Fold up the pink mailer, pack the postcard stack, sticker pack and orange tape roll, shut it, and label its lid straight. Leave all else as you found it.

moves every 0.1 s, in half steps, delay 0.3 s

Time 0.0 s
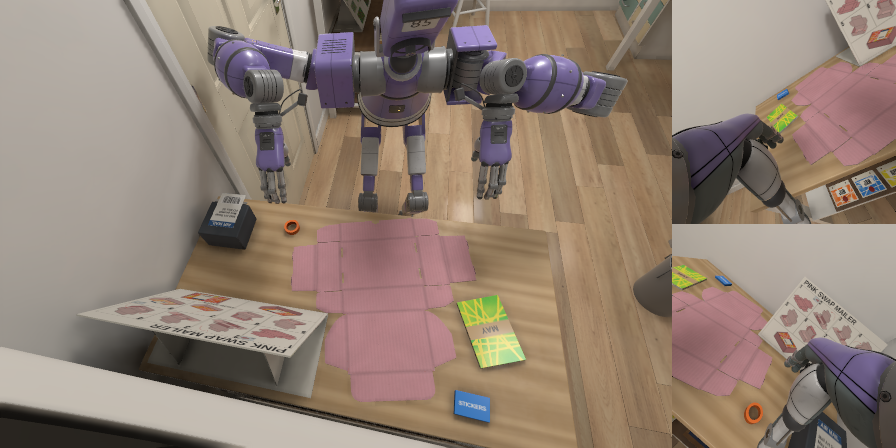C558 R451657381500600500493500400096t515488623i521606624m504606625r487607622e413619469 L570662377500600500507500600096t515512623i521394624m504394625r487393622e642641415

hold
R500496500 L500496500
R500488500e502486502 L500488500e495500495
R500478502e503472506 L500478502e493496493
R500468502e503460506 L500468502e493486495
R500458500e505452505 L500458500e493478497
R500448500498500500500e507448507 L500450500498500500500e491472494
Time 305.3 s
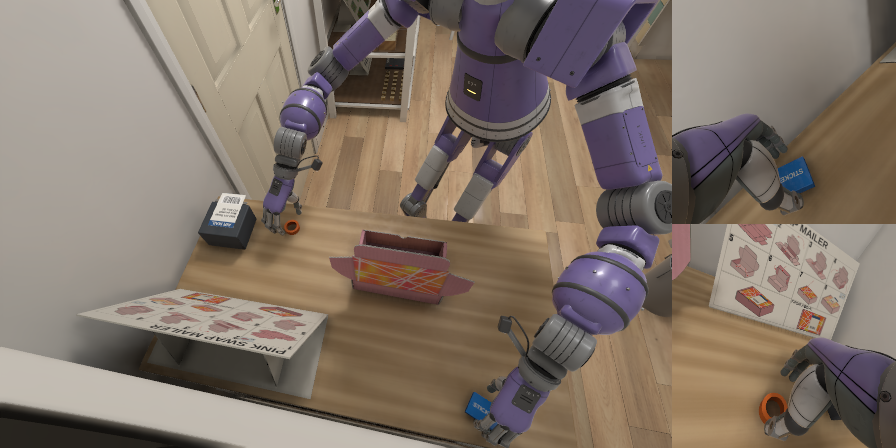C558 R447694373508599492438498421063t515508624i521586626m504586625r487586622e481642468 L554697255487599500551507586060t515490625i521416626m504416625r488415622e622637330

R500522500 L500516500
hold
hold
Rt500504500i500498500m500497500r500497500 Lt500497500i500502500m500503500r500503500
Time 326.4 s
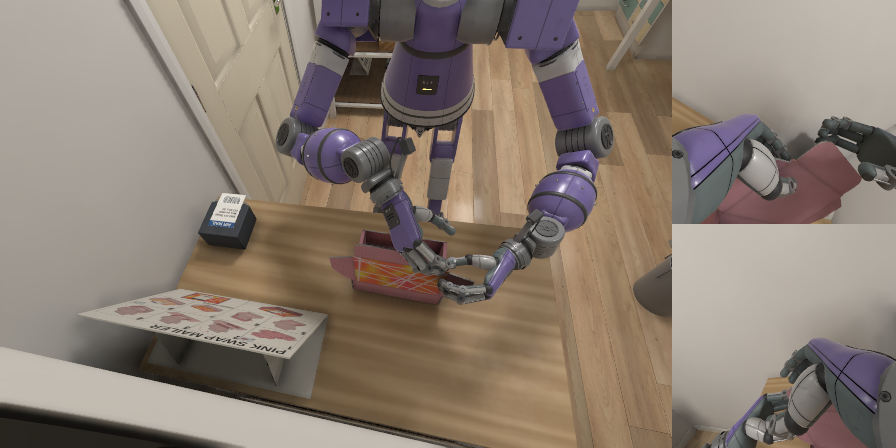C558 R536637317581554479475500403056t515511624i521583625m504582625r487583622e461646404 L537659313402509517518500598021t515470625i521434625m504434625r487436622e631652389

Lt500495500i500504500m500504500r500506500
Lt500495500i500505500m500504500r500506500
Lt500495500i500505500m500504500
Li500505500m500505500r500501499
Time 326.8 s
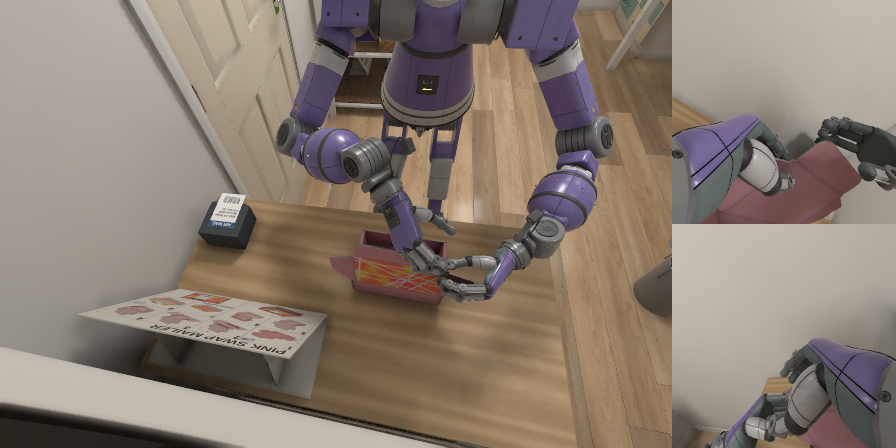C558 R536637317581554479475500403056t515511624i521583625m504582625r487583622e461646404 L537659313402509517518500598012t515465625i521439625m504439625r487443622e631652389

Lt500500499i500505500m500505500
Li500505500m500505500
Lt500493498i500502499m500501500r501502499
Lt502479493i499508496m501502498r501502499
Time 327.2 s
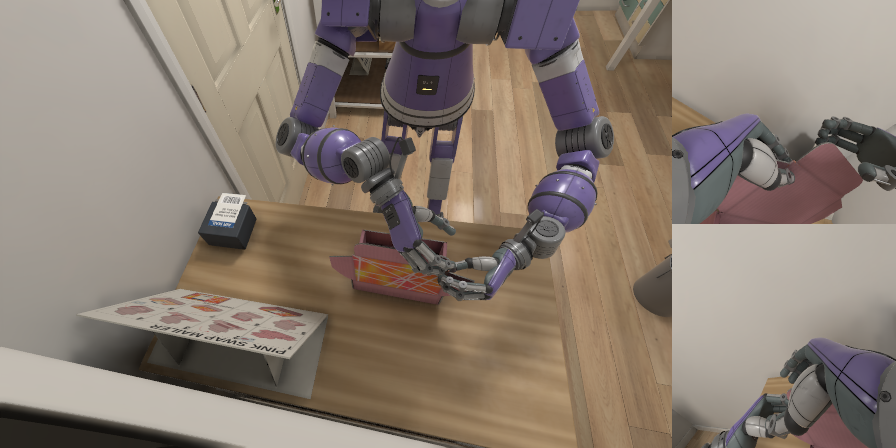C558 R536637317581554479475500403056t515511624i521583625m504582625r487583622e461646404 L538659312402509517518500598002t515461625i521445626m504445625r487446622e631652389

Lt504467486i499513493m501505496r501504498
Lt504466483i499518491m501509495r501505498
L500500500
Li499520491
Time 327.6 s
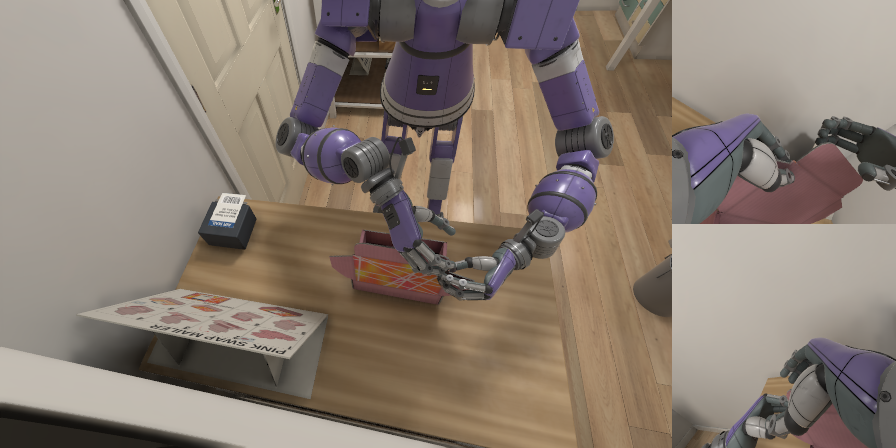C558 R536637317581554479475500403056t515511624i521583625m504582625r487583622e461646404 L537659313402509517518500598000t515459624i521446625m504446625r488446622e631652389

hold
Lr500506497
hold
hold
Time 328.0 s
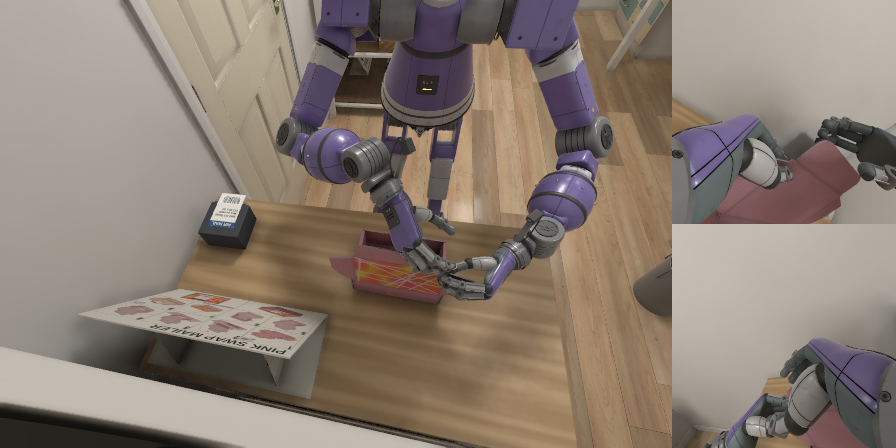C558 R536637317581554479475500403056t515511624i521583625m504582625r487583622e461646404 L537659312402509517518500598000t515458624i518446625m504446625r488446622e631652389

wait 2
R500500502
R506500519
R510502541
R512508551e491512528
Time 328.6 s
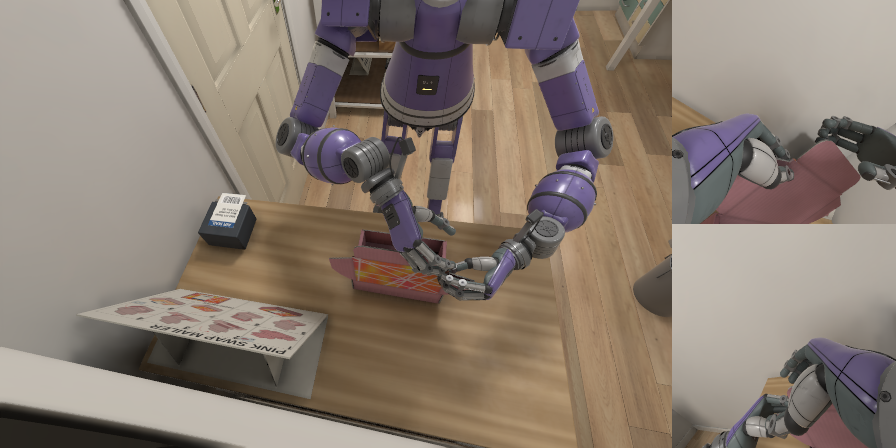C558 R536637317581554479475500403056t515511624i521583625m504582625r487583622e461646404 L537659313402509517518500598000t516458624i522446625m504446625r487447621e631652389

R514516550
R512528544 Li498517492
R513542538r500495500
R509556527m500497500r499493500
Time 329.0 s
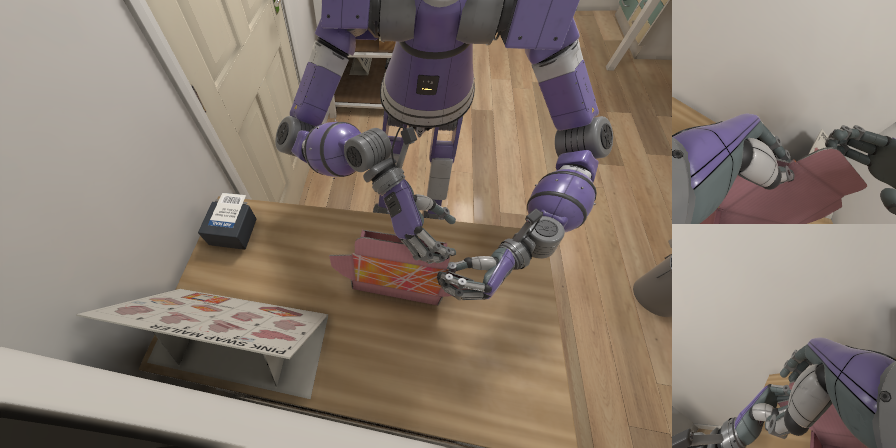C558 R538638326581554478475499403057t515511624i521583625m504584625r488587622e459649409 L537659313402509518518500598000t515460625i522448625m504446625r487445622e631652389

R507562515m500499500r498492500
R503546506r498492500
R502524502m500501500r498492500
Rr497494500
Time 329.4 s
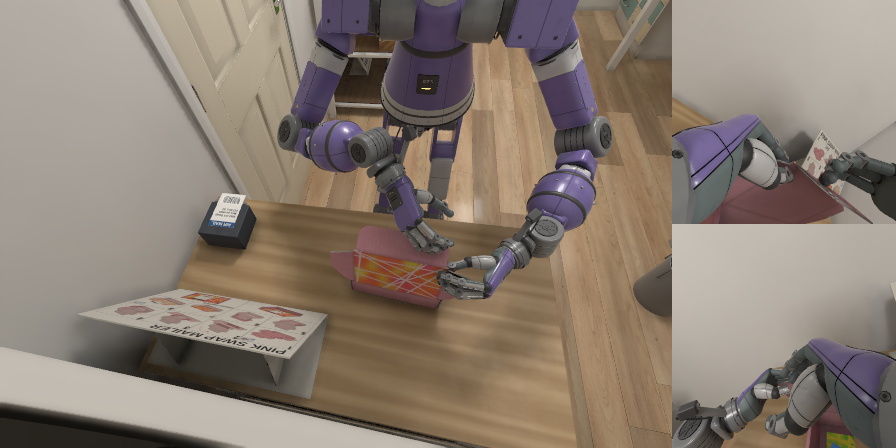C558 R539646332581554478475498403056t515511624i521583625m504581625r490586621e460653417 L537659313402509518518501598000t514460624i519448625m504446625r487444622e630652389

R498504500t500502500i500497500m500498500r497496500
R474478501t500508500i500492500m500492500r498495500
R443452502t500503500i500499500m500499500r499498500 Lt504473487i501514493m500507496r502506497
R413456504t500513499i499494500m500497500r500498500 Lt501489497i501505498m500503499r501502499
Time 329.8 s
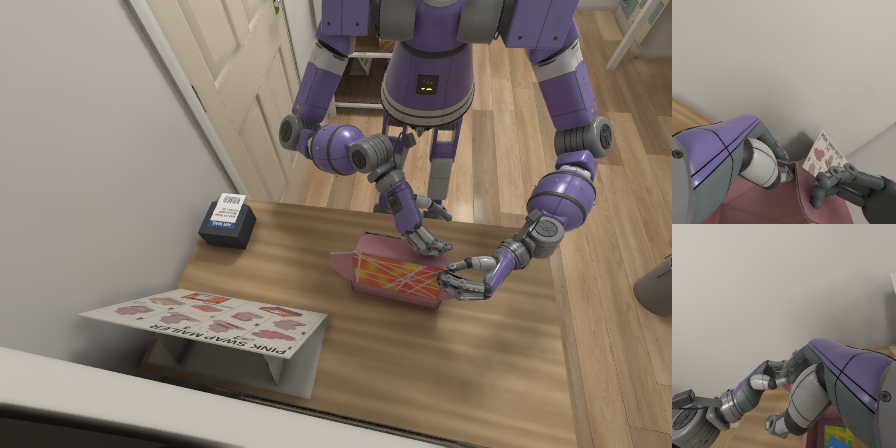C558 R540649332581554479475499403056t515512624i521582625m504582625r488578621e460654418 L537659313402509518518501598000t514459624i519448625m504446625r487444622e630652389

R398484507t501524495i499487498m500494498r500498500e418448542 Lt500501500i499500500m500499500r500499500
R388498509t503533490i499480496m500489497e417444556 Lt499502500i498499500r499498500
R386502509t503527491i500482496m500489498r500497500 Lt499502500i499499500m500498500r499498500
R388502509t499485505i501506502m500500502 Lt500502500i499498500m500498500r500497500
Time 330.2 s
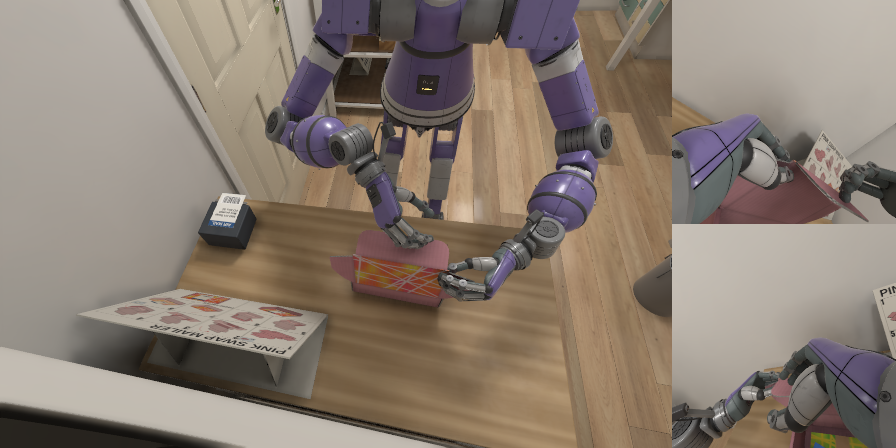C558 R524642333581554479475500403034t516526623i521573625m504576625r488575621e447646422 L538659312402509517518500598000t515460625i520446625m504445625r487444622e631652389

R390502509 Lt500505500i499495500m500495500r500495500
R387506507499500496500r500498501 Lt501510499i500490500m500490500r500491500
R391512506499502492500t499491501 L502500500t501514499i502485500m500487500r501491500
R401524502495508483500r500499500 L514504497500498498500m500489500r501490500
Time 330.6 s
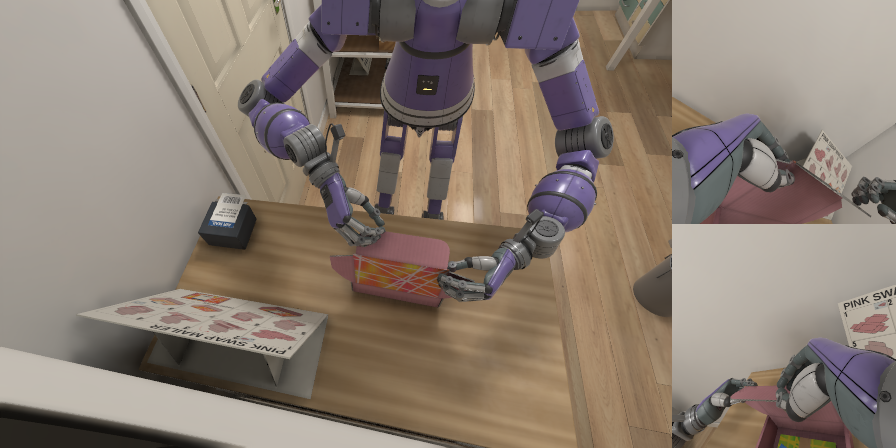C558 R500642335581554479475500403023t516531623i521568625m504570625r488572621e433634434 L537659313402509517518500598006t514464625i518444625m504442625r487440622e631652389

R416536499491512471500r500501500 L528506495499494496500t500507500m500494500
R426544498489514465500 L535508493499490494500
R430548497487514466500r500501500 L537508491499490494500i501499500r500499500
R454560492487514466500 L537510491499490494500
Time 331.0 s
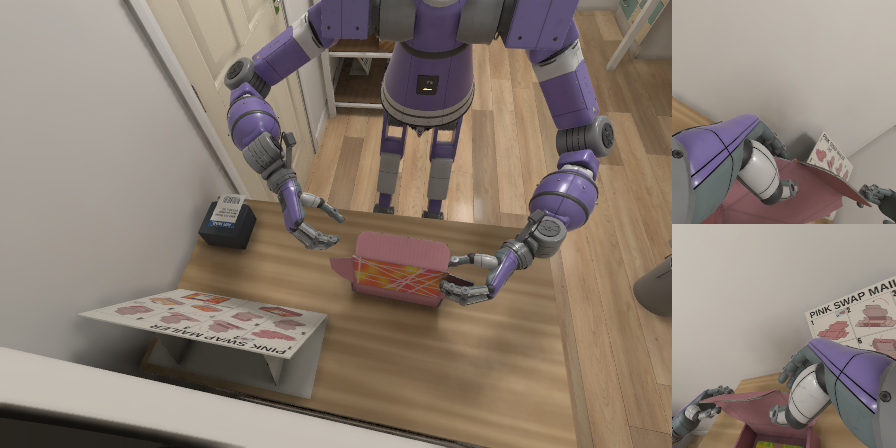C558 R480646335586543474471499404034t515522624i521571625m504572625r488571622e429629444 L540659312402510516516500599033t515477624i520429625m504429625r488429622e632651390

R480568490488516470500 L535508491499490494500
R499550492492512479500 L524506496
R504518497 L510502498500498498500
hold
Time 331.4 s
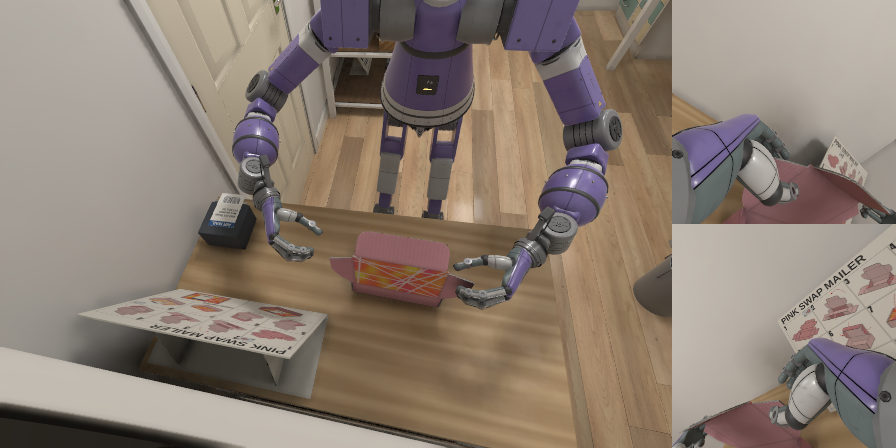C558 R469655333590522463462500407034t515522624i521571625m504572625r488572622e437641448 L547661310401514509509500600035t515478624i521429625m504429625r488428622e636650392

hold
hold
hold
hold
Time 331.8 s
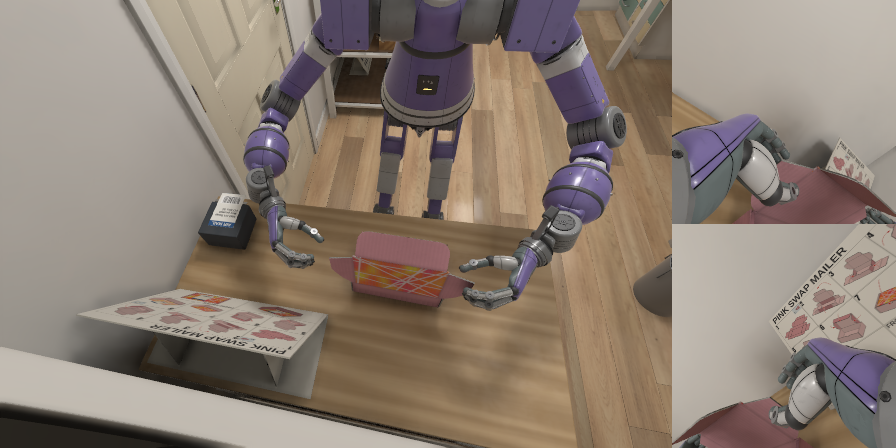C558 R470659333590515459459500409034t515522624i521571625m504572625r488572622e445650448 L549662310401516507507500600035t515478624i521429625m504429625r488428622e638649393

hold
R502498500
hold
R500500500
hold
R511502494 L498500498
R533506482500498500500 L493500495500504500500
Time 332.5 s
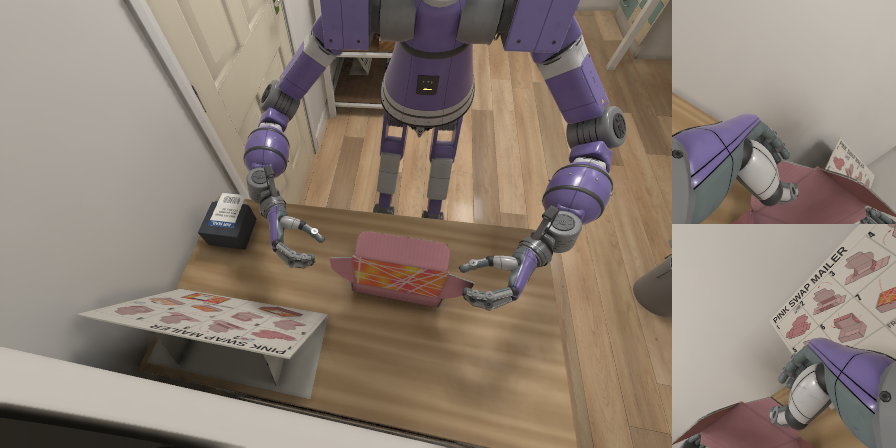C558 R470659333590516459459500409034t515522624i521571625m504572625r488572622e445649448 L549662310401516507507500600035t515478624i521429625m504429625r488428622e638649393

R552510472 L493500495
R559512469500498500500
R550508474
R526504487 L500500500
hold
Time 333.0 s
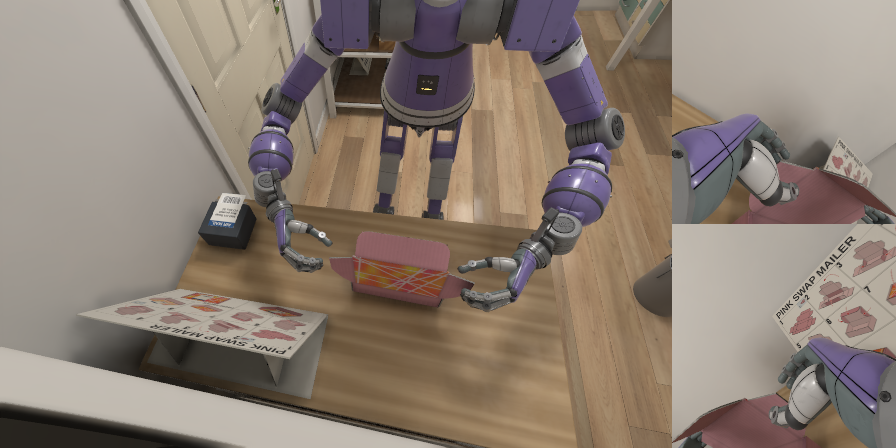C558 R476660330590515460460500409034t515522624i521571625m504572625r488572622e446651445 L548662309402515509509500600035t515478624i521429625m504429625r488428622e637649392

hold
R500500500t500504500i500495500m500495500r500495500 Lt500495500i500505500m500505500r500505500
hold
Rt500504500i500495500m500495500r500495500 Lt500495500i500505500m500505500r500505500
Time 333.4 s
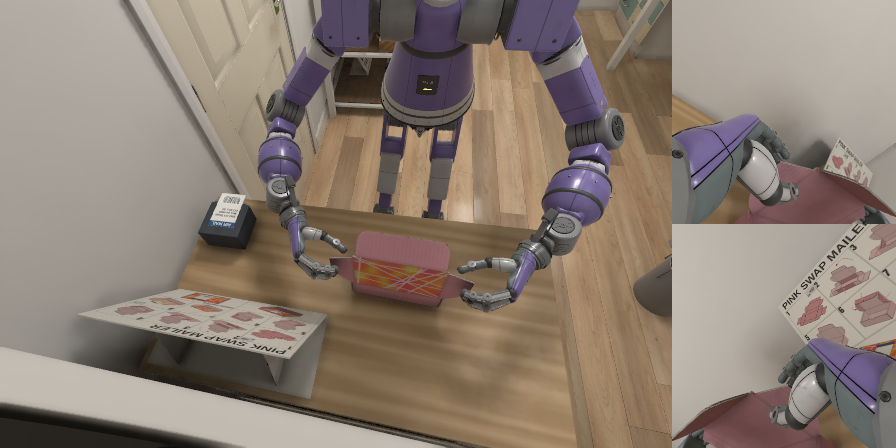C558 R482662326591515460460500408034t515522624i521571625m504572625r488572622e448652442 L548662309402516509509500600035t515478624i521429625m504429625r488428622e636649392

Rt500503500i500495500m500495500r500495500 Lt500496500i500505500m500505500r500505500
Rt500503500i500495500m500495500r500495500 Lt500496500i500505500m500505500r500505500
Rt500503500i500495500m500495500r500495500 Lt500496500i500505500m500505500r500505500
Rt500504500i500495500m500495500r500494500 Lt500496500i500505500m500505500r500505500
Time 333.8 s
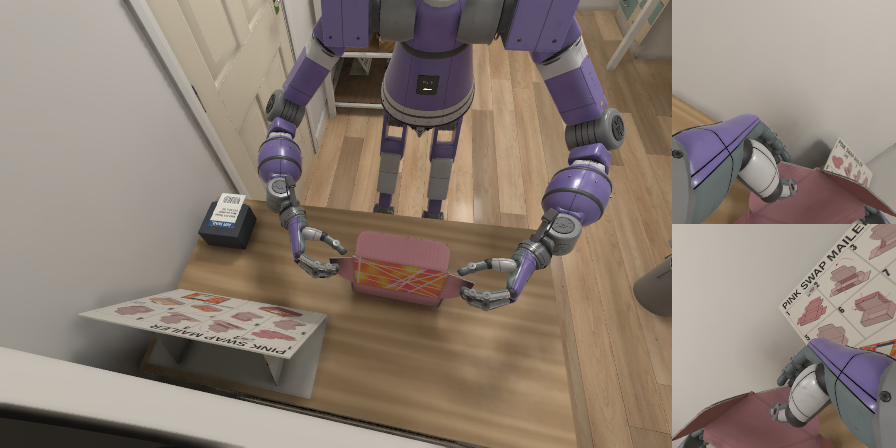C558 R482662326591515460460500408024t515527624i521565625m504565625r488566622e448652442 L548662309402516509509500600023t515473624i521435625m504435625r488434622e636649392

Rt500504500i500495500m500495500r500494500 Lt500496500i500505500m500505500r500505500
Rt500504500i500495500m500495500r500494500 Lt500496500i500505500m500505500r500505500
Rt500504500i500495500m500494500r500494500 Lt500496500i500506500m500505500r500505500
Rt499504500i500494500m500494500r500494500 Lt500496500i500506500m500505500r500505500
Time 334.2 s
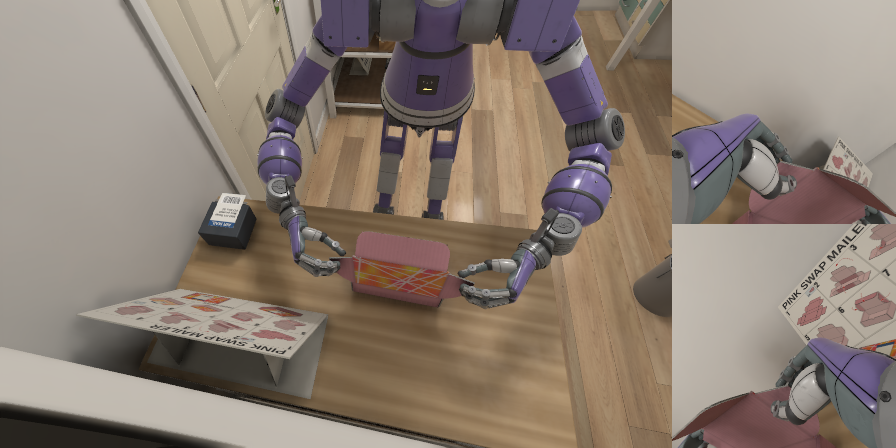C558 R482662326590515460460500408013t515531624i521559626m504559626r488559622e448652442 L548662309402516509509500600012t515468624i521441626m504441625r488441622e636649392

Rt499504500i500494500m500495500r500500499 Lt500496500i500506500m500505500r500506500
Rt500504500 Lt500496500m500504500
Rt500504499i499497499m500498499r500498499 Lt500495498i499504498m500501499r500502499
Rt502516494i499490496m500494497r500498499 Lt502482493i499510495m500504497r501504498
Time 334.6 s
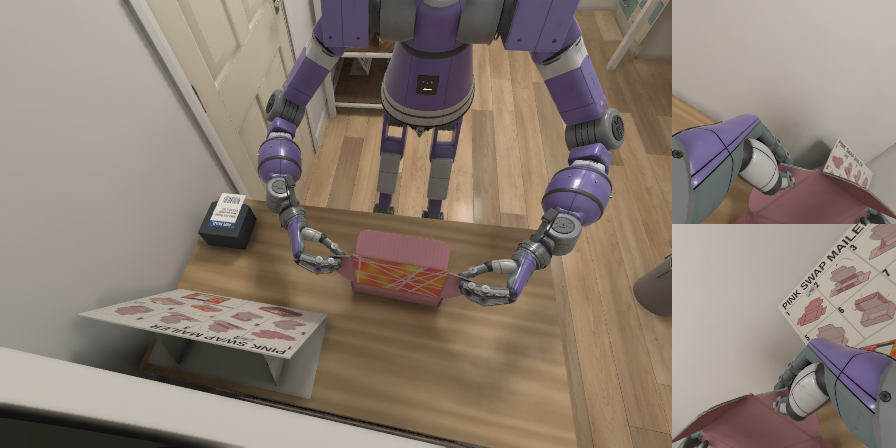C558 R482662326590515460460500408002t515535624i521552626m504552626r487553622e448652442 L548662309402516509509500600002t515464625i521448626m504447626r487446622e636649392

Rt503527488i498484492m501491495r500497499 Lt504470486i498515492m500507495r501505498
R502502502500506500500t504531485i498482491m501490494r501496498 L501500504502494500500t504468484i498517491m501508495r501505498
R506502509502522500500t504531485i497481491m501489494 L500500510502480500500t504468484i496517492m501509496
R513498514500530500500e447450522 L497500519500470500500m501508496r501505498
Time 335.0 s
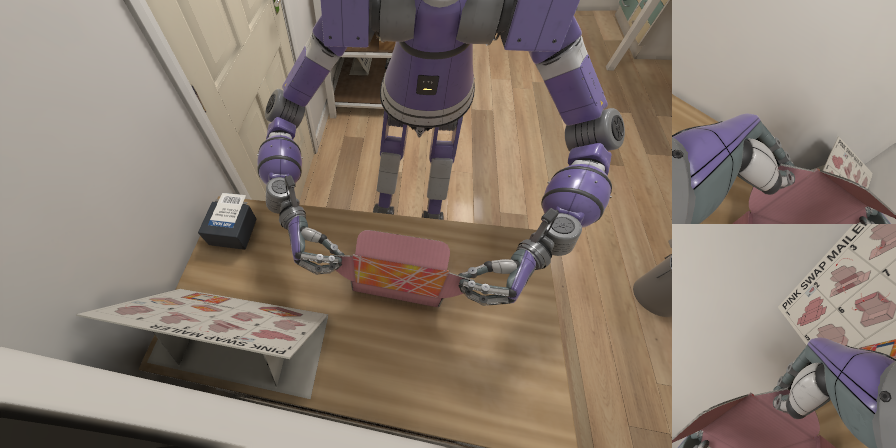C558 R482662326591515460460500408000t515537624i522550625m504551626r487553621e448652442 L548662309402516509509500600000t515462624i521450625m504448625r488447622e636649392

R515498517498530500500r500497499e425418502 L496498521498468500500i496518491
R513500516500528498500i497480490m500489494e430414483 L494498522500472502500t504470485i497519490
R514502518500530498500e457440480 L494502522500470502500
R514506518502534500500 L492504524502466502500
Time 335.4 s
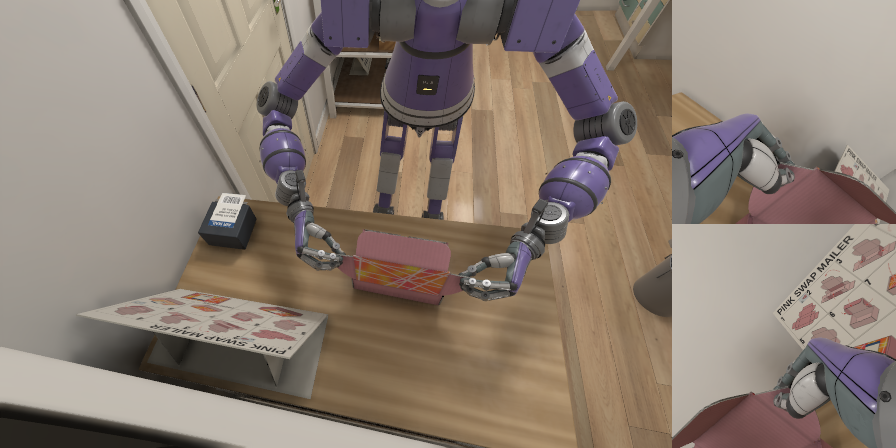C558 R483661328582516445444499417000t515539623i522551626m505551625r488552621e439643445 L548661311402516491491501600000t515460623i522449626m505448625r488448622e644643392

R519502517502536500500 L489502527502464500500
R527502515502538500500 L485504527502464500500
R533504512500538500500 L477502527500464500500
R538504509500536500500 L471504528500464502500
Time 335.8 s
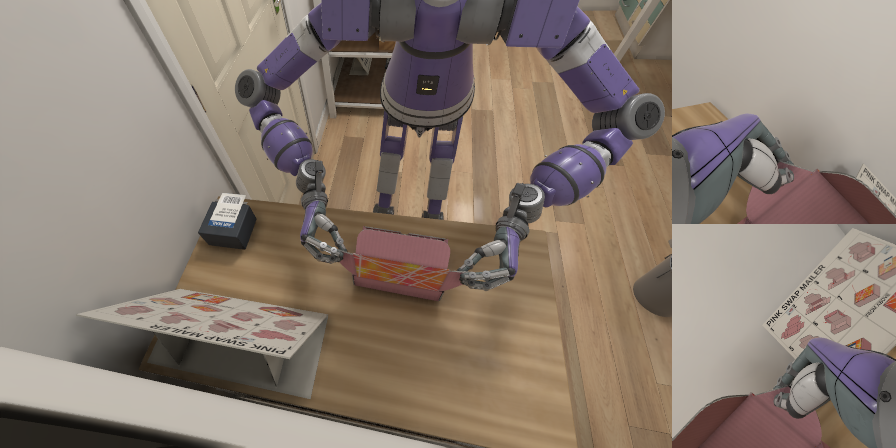C558 R484661331566515427426500433000t515539623i522551626m503551625r487552621e434636442 L548661314407515467467500594000t515460623i521449625m505448625r488448622e646638390

R544504506502536498500 L464504525502464502500
R547504501502536498500t502529486i497478489 L459504522502464502500i498522490r500504498
R552506496502534498500 L453506521502464500500
R558510495502532500500t503530484i497479489m502490495r500499500 L448510524502468500500
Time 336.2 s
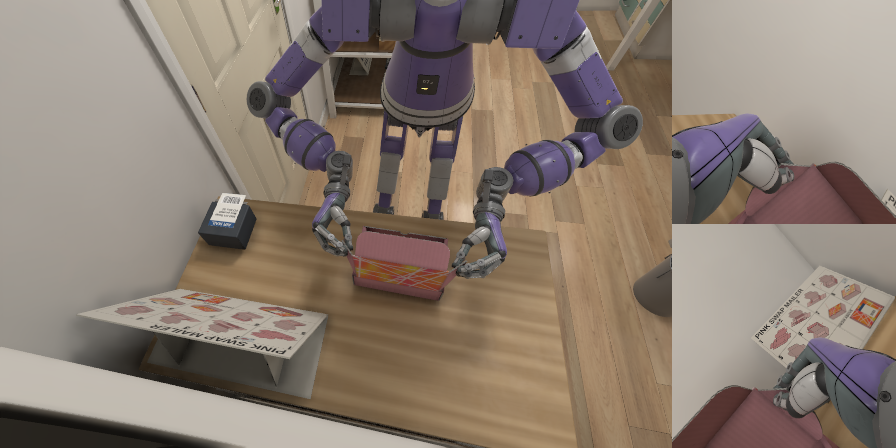C558 R489661333543515411410499456000t516539624i522552626m503550625r488550620e442646440 L546661318419515443443501582000t516460623i521448626m505449624r488450621e638648392

R557518512504522499500e569548477 L456518537504478499500i498521490
R548530530508504499500 L473530550508494499500
R540540541510492498500 L484540556511508496500
R534548542514486499500 L490548553513514493500e522498520
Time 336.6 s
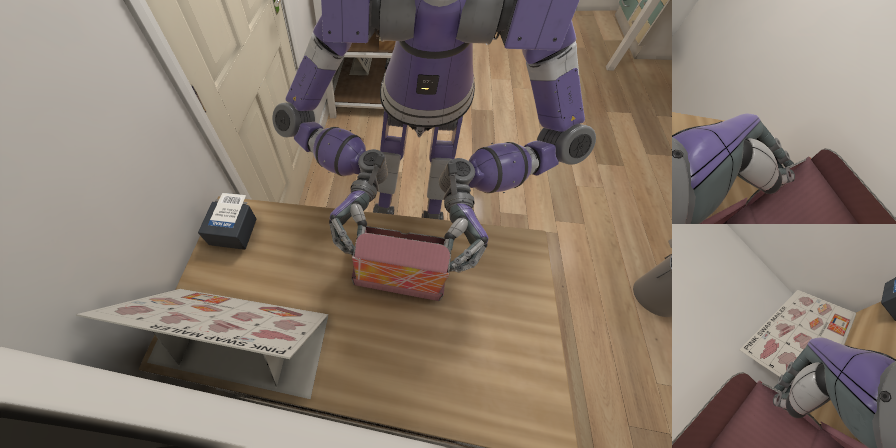C558 R494662334518516403402498482001t517540623i522556627m504556626r487551621e457658435 L541662322437516424423502564001t516460623i521445627m505444626r488449622e622660396

R527550534518482501500 L494550542515518491500
R521554527523478502500 L496552533518522486500
R517560525527476503500 L498558531523524483500
R515560524529478503500 L499558529523522481500
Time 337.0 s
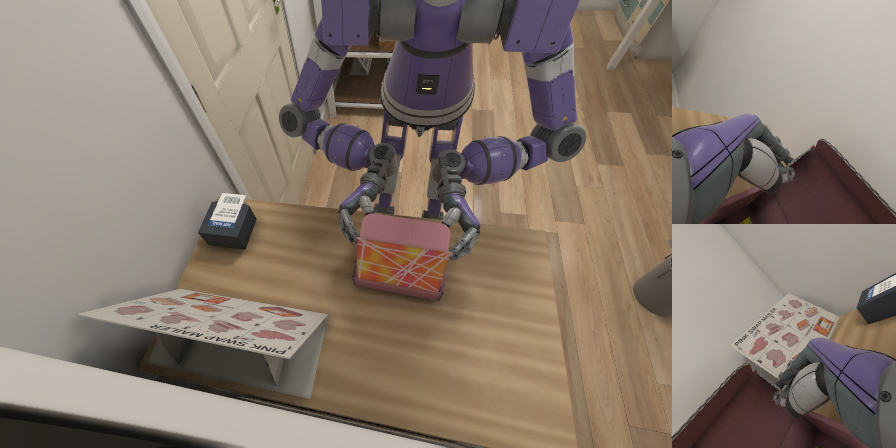C558 R497668343518522404402498481002t518542622i523559628m504558628r487552621e457659439 L543668331438522425423501564002t518458623i523441628m504442627r487449621e623661400

R515546515523482502500 L496544521518518486500
L490524510
R514512497506490499500 L487510505506510499500
L486508503
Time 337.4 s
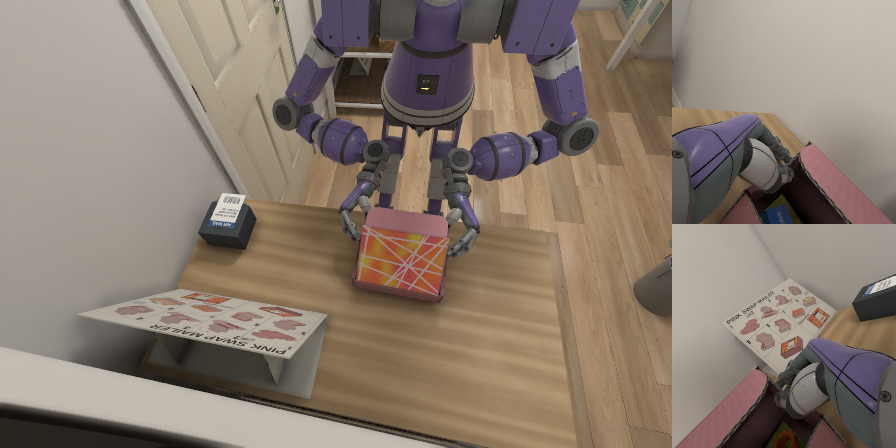C558 R498679350526538411404499471002t516541622i523559628m504557628r488549620e453656444 L545679337434538435430502571002t516458623i523440628m505442627r488453620e630658402

Rt503525488i497478492m500486493r500499500
Rt501512495i498488496m500493497 Lt503478490i496525490m500513494
Rt500499500i499500500m501500500r500501500 Lt502482493i497522492m500512495r500499501
Ri499500500m501502500r500502500 Lt501485494i495520493m500510496
Rt499499499i500499499m500503500r500503500 Lt499486495i493518494m500507497r500499501
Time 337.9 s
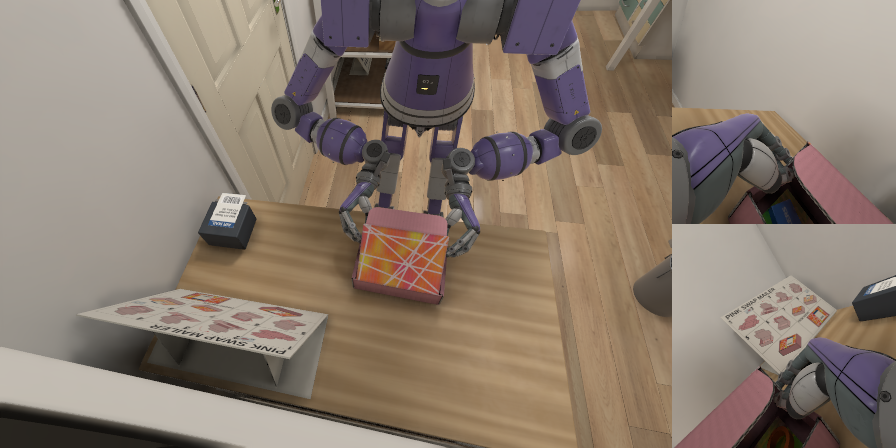C558 R498680350527539412405498470003t516541622i523559628m504557628r488549620e452656445 L546680338434539436431502572002t516458623i523440628m505442627r488453620e631657402

Rt498499500i500499499m500503500r500503500 Lt500487495i496517494
Rt498497500i500501499m500504500r500504500 Lt500488495i499516494m501506497
Rt498491501i499506499m500507499r500509501 Lt500488496i499515495
Rt498489501i499503497m500505498r500510501 Lt500489496i499514495m501505498
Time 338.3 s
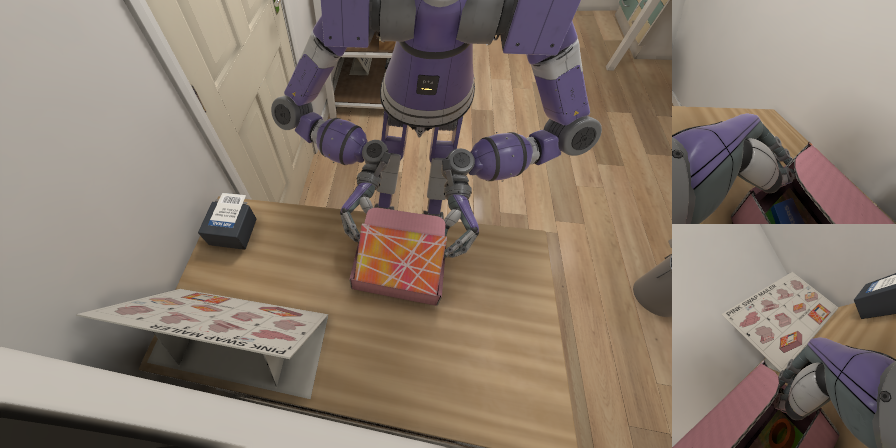C558 R500680350529540413405499468010t518538623i523565628m504559628r488551620e452656445 L545680338433540437432501573003t517460624i521441628m503444627r488452621e631657402

Rt499493501i499497496m500502498r500509501 Li499513496m500504498
Rt500499501i499494496
R499496516t500502500i499492497r500504501
R498492543500496500500i499492498m500499500r499504501e478484524 Lm501504499
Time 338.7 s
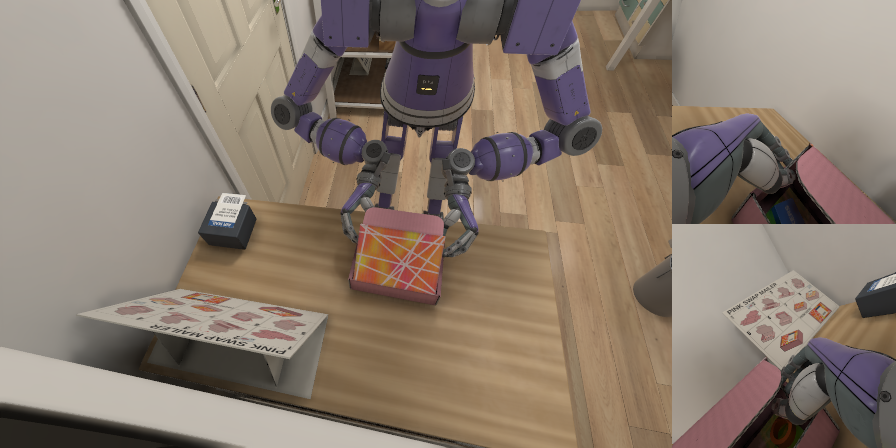C558 R500681350530540414406500467025t515528624i522571626m504565626r488560621e452656445 L544680338433540438432501574003t517461624i522442627m504445626r488452621e631657402

R488486555495488497500i500492499 Lm501503499
R472484548489478494500t500497500i500497500m500503500r500505500 Lt499488496i498511496
R460484536486470492500t500491501i500506501m500510500r500509500
R455488523486468492500t500490501i500511502r500509500
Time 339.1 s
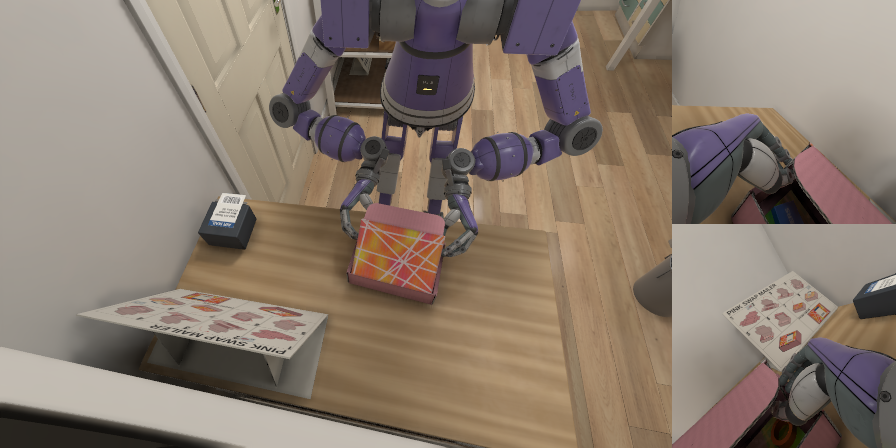C558 R500679356532540414406500465021t515529624i520566624m504564626r487565622e447652449 L544680338432540438433500574001t517460623i522443627m504446626r488452621e631657402

R454486513486466492500t500493500i501510502r500505500 Lt500490496
R459486508489462494500t500497500
R466484502493462497500
R471486497498462500500 Lt499489496
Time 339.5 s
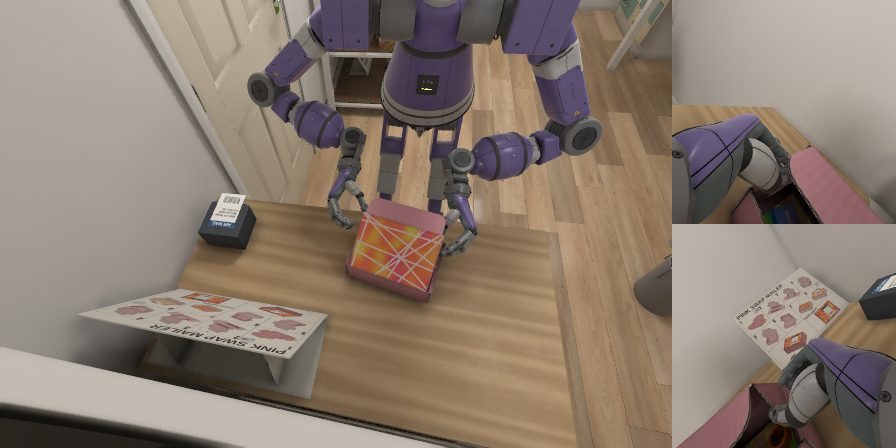C558 R493676362548531418414501449034t515522625i520569625m504572626r487573622e436640455 L544680338432540439433500574000t517460624i521444627m504446626r488452621e631657402

R478484492500462502500
R480484490503462504500
R482482489503462506500
R486482488503462506500
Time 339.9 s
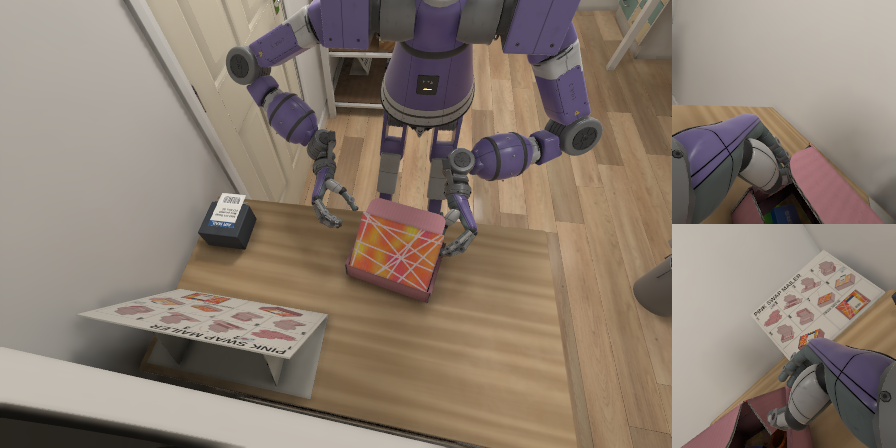C558 R486672363572526435433499425041t515518625i521574626m504574626r487575622e427621458 L544680338432540439433500574000t517460623i521444627m504446626r488452621e631657402

R492480489502464510500
R500476490501466516500
R510474490498470523500
R519472490495474525500 Li500509497m500501500
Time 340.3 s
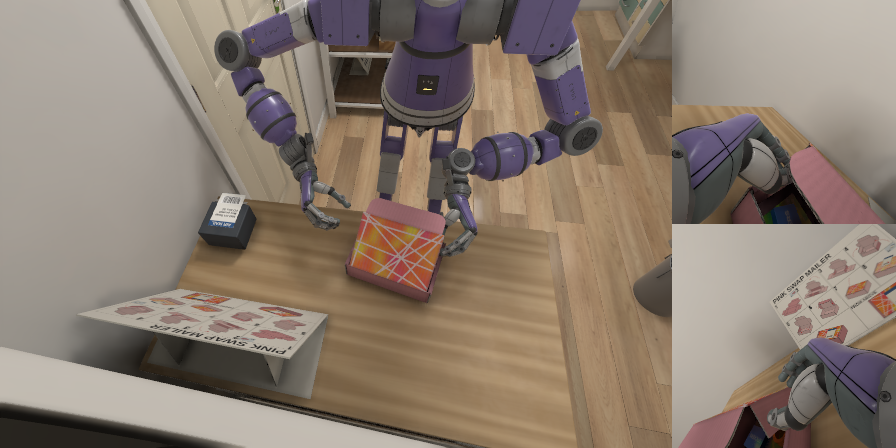C558 R484669362586530458456499410041t515518625i521574626m504574626r487575622e424614456 L544680338432540439433500574000t517460623i521444627m504446626r488452621e631657402

R527470491493476528500
R529468492493476530500
R525472493495478527500
R521476492495480525500
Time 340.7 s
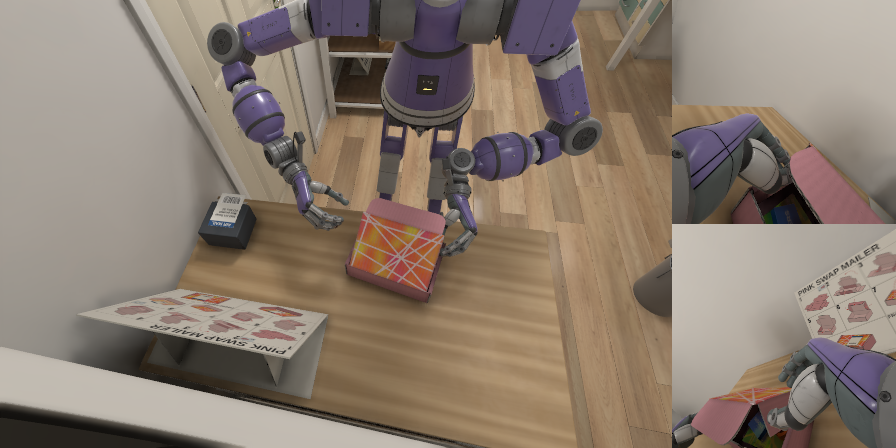C558 R485665360587542473474492404041t515518625i521574626m504574626r487575622e423610454 L544680338432540439433500574000t517460623i521444627m504446626r488452621e631657402

R521476494494480523500
R523476494494480522500
R523476494494480522500
R525476491494480523500 Li499508498
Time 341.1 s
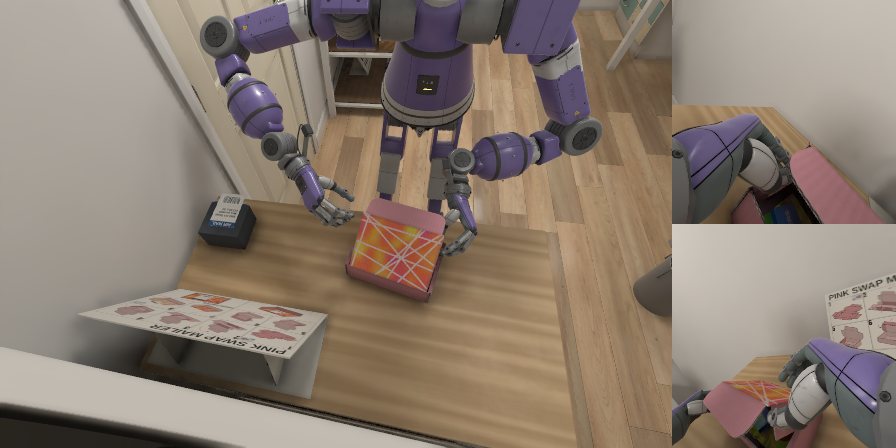C558 R491659359579559485494484402041t515518625i521574626m504574626r487575622e421602447 L544680338432540439433500574001t517460623i522444627m504446626r488452621e631657402

R529474491495480527500
R531478490495484529500
R532482488495490527500
R534488485494496523500e517450448
